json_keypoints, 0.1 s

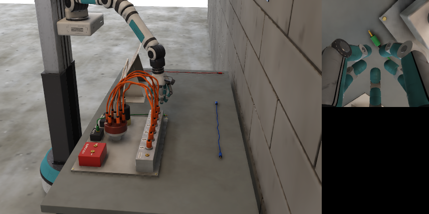R 612 -451 83, 9 -2 -100, -99 9 -10, 30, tips 0 -23 146, 22 -7 147, 13 19 147, -13 18 146, -22 -7 146. Base. Camera 770 -2127 832, -9 90 -42, 100 10 0
{"arm": {"points": [600.5, -449.0, 202.6, 636.5, -453.2, 85.6, 587.3, -448.8, 80.8], "thumb": [0.0, -23.1, 146.1], "index": [21.6, -6.8, 146.6], "middle": [13.4, 18.6, 146.8], "ring": [-13.3, 18.3, 146.4], "little": [-21.6, -7.0, 146.5]}, "base": [0.0, 0.0, 0.000]}

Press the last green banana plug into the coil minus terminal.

{"arm": {"points": [603.9, -449.6, 183.1, 639.7, -454.0, 65.9, 590.2, -447.7, 61.3], "thumb": [0.0, -23.2, 146.1], "index": [21.8, -6.7, 146.0], "middle": [13.0, 18.5, 146.9], "ring": [-13.5, 18.5, 146.6], "little": [-22.1, -6.7, 146.8]}}
